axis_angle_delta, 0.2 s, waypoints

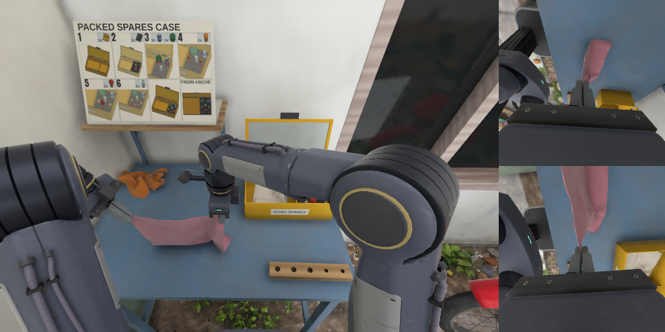R 399 76 202, -3 5 -100, 100 0 -3, 2. L 401 340 204, -2 -48 -88, 100 -1 -2, 2. Base. Head 0 41. Camera 57 1 697, 75 0 -66, 0 -100 0

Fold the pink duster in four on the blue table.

right position: -1.8 0.0 -1.4; rotation: 0.55 0.59 -0.60 0.1; gripper: 0.0
left position: -1.8 0.1 -1.5; rotation: -0.11 0.99 -0.01 0.6; gripper: 0.1
base: 0.0 0.0 0.0
